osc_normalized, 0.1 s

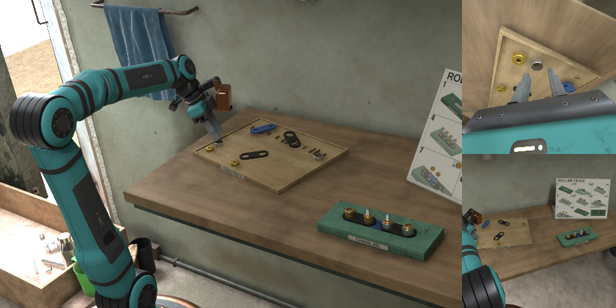R 517 106 915, 26 -28 -93, 73 69 0, 35. Camera -495 -1451 1809, 49 74 -46, 78 -61 -14

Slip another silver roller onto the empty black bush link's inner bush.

[0.001, -0.003, -0.025, 0.000, 0.000, 0.000, 0.36]
